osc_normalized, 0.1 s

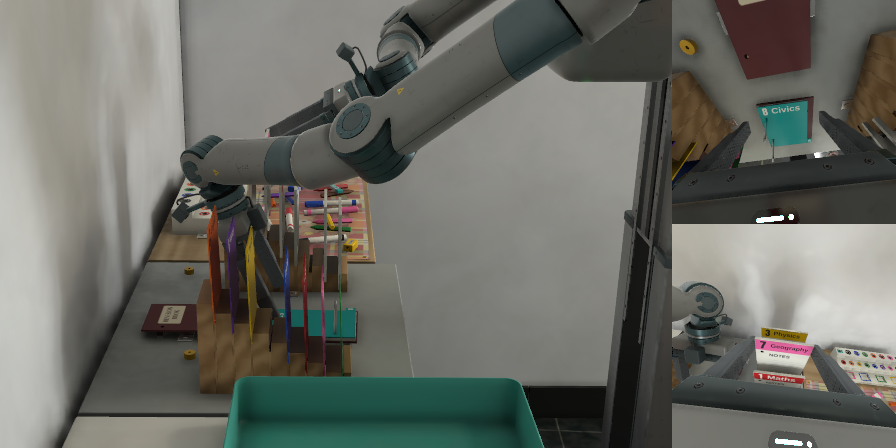R 576 -190 280, 88 0 -47, -1 -100 -1, 104. L 565 6 60, -41 2 -91, -4 -100 -1, 128. Base. Camera 480 1567 760, -1 -94 -34, -100 1 1

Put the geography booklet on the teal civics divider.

[-0.002, 0.001, 0.004, 0.000, 0.000, 0.000, -0.50, -0.024, 0.000, 0.091, 0.004, -0.062, -0.001, -1.00, 0.000, 0.000, 0.000]
